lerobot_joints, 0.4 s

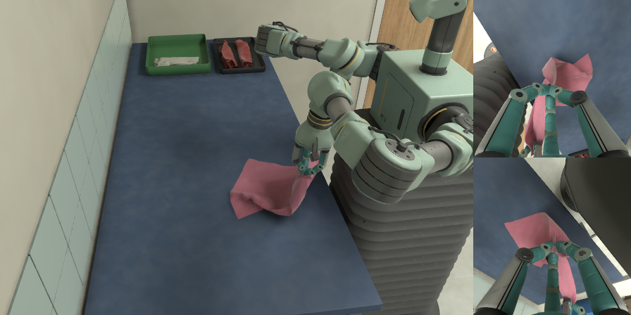R joints 100 14 -71 139 -119 131 154, 281 -57 194, 12 -7 -99, -27 96 -10, 2, tips 0 -4 148, 7 9 149, -9 7 147. L joints 110 37 -90 130 -110 103 75, 380 117 194, 13 -7 -99, 96 25 11, 2, tips 0 1 146, 7 -7 145, -12 -11 147. Torso joints 342. Base. Camera 660 934 874, -10 -79 -61, -99 13 0
{"right_j1.pos": 99.8, "right_j2.pos": 13.6, "right_j3.pos": -71.3, "right_j4.pos": 138.8, "right_j5.pos": -118.5, "right_j6.pos": 130.5, "right_j7.pos": 153.8, "right_grip.pos": 1, "right_thumb_x.pos": 0.0, "right_thumb_y.pos": -3.9, "right_thumb_z.pos": 147.7, "right_index_x.pos": 7.3, "right_index_y.pos": 8.8, "right_index_z.pos": 148.9, "right_middle_x.pos": -9.1, "right_middle_y.pos": 7.4, "right_middle_z.pos": 146.7, "left_j1.pos": 110.3, "left_j2.pos": 37.0, "left_j3.pos": -90.0, "left_j4.pos": 130.0, "left_j5.pos": -109.6, "left_j6.pos": 102.9, "left_j7.pos": 75.1, "left_grip.pos": 1, "left_thumb_x.pos": 0.0, "left_thumb_y.pos": 0.9, "left_thumb_z.pos": 145.9, "left_index_x.pos": 6.6, "left_index_y.pos": -7.1, "left_index_z.pos": 145.4, "left_middle_x.pos": -11.9, "left_middle_y.pos": -10.6, "left_middle_z.pos": 146.5, "t1.pos": 342.2, "forward.pos": 0.0, "left.pos": 0.0, "turn_left.pos": 0.0}

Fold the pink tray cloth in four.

{"right_j1.pos": 103.8, "right_j2.pos": 15.6, "right_j3.pos": -71.2, "right_j4.pos": 136.8, "right_j5.pos": -117.3, "right_j6.pos": 131.5, "right_j7.pos": 149.6, "right_grip.pos": 16, "right_thumb_x.pos": 0.0, "right_thumb_y.pos": 18.6, "right_thumb_z.pos": 133.2, "right_index_x.pos": -21.2, "right_index_y.pos": -12.2, "right_index_z.pos": 126.0, "right_middle_x.pos": 14.2, "right_middle_y.pos": -8.1, "right_middle_z.pos": 128.7, "left_j1.pos": 112.2, "left_j2.pos": 36.3, "left_j3.pos": -88.9, "left_j4.pos": 127.1, "left_j5.pos": -108.8, "left_j6.pos": 103.4, "left_j7.pos": 73.1, "left_grip.pos": 11, "left_thumb_x.pos": 0.0, "left_thumb_y.pos": -18.0, "left_thumb_z.pos": 133.5, "left_index_x.pos": -14.6, "left_index_y.pos": 8.0, "left_index_z.pos": 128.5, "left_middle_x.pos": 10.9, "left_middle_y.pos": 6.5, "left_middle_z.pos": 129.9, "t1.pos": 342.2, "forward.pos": 0.0, "left.pos": -0.2, "turn_left.pos": 0.0}
